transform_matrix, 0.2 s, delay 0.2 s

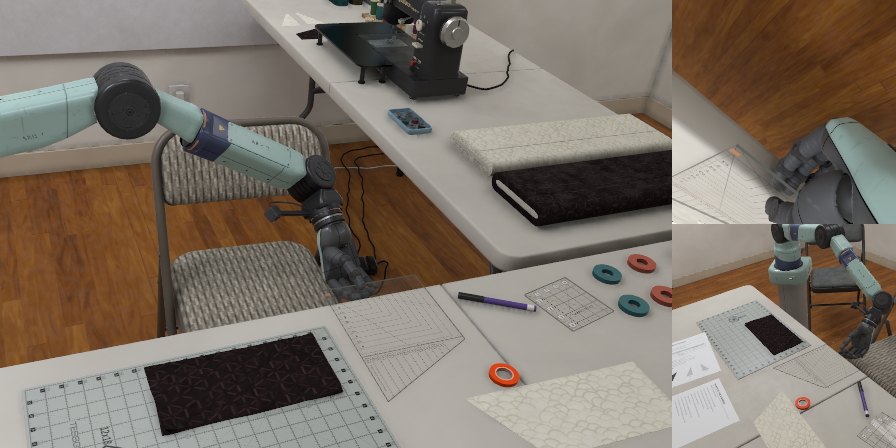R 687 364 742, 81 -58 0, 1 1 -100, 8, tips 15 35 124, 21 58 125, 4 59 125, -12 58 122, -28 61 109. Camera 972 -646 1532, -27 80 -53, 92 37 10
matrix: -0.580 0.011 0.814 0.687 -0.814 0.010 -0.580 0.364 -0.015 -1.000 0.003 0.742; gripper: 0.008; thumb: 0.015 0.035 0.124; index: 0.021 0.058 0.125; middle: 0.004 0.059 0.125; ring: -0.012 0.058 0.122; little: -0.028 0.061 0.109

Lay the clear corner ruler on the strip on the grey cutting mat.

gripper: 0.000; thumb: 0.015 0.040 0.124; index: 0.021 0.051 0.126; middle: 0.004 0.051 0.126; ring: -0.013 0.054 0.121; little: -0.027 0.053 0.109
